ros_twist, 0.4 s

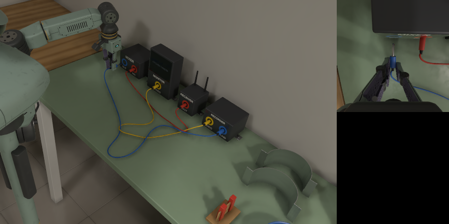R 801 48 51, 8 -3 -100, -28 -96 0, 13. Base. Camera -264 -653 915, 71 27 -65, 45 -89 12

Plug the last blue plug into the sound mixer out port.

twist: {linear: {x: 0.016, y: -0.006, z: 0.002}, angular: {x: 0.00, y: 0.00, z: 0.00}}
gripper: {position: 0.000}
cmd_vel: {linear: {x: 0.000, y: 0.000}, angular: {z: 0.000}}
